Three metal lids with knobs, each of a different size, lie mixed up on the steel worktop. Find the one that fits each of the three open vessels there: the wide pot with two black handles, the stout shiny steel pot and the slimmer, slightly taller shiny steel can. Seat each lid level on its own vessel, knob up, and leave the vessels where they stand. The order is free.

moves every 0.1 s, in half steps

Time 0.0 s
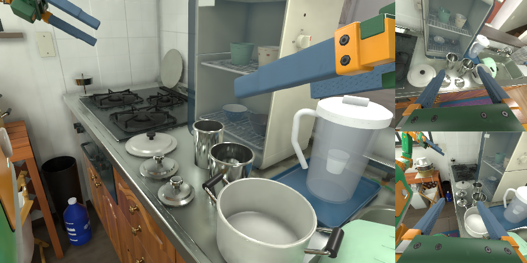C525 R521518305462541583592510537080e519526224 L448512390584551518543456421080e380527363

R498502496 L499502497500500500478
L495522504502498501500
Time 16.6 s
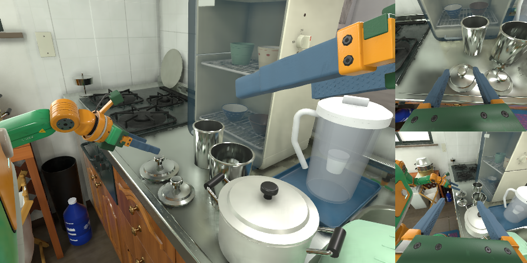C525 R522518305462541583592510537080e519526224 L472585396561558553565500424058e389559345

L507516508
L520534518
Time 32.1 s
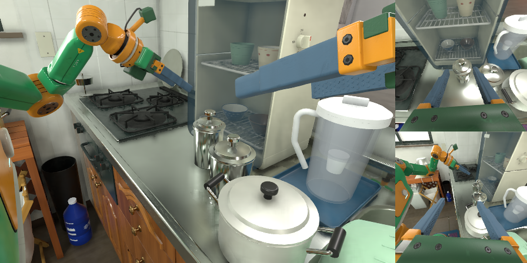C525 R522518305462541583592510537080e519526224 L494542397564558550562500422058e418543373

hold
hold
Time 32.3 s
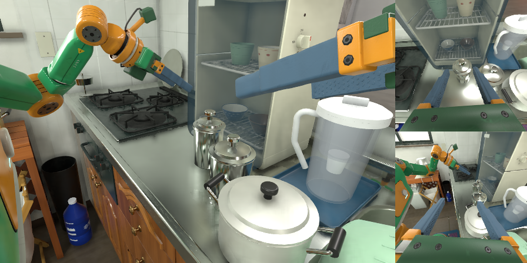C525 R522518305462541583592510537080e519526224 L494542398564558550562500422058e418543373

done
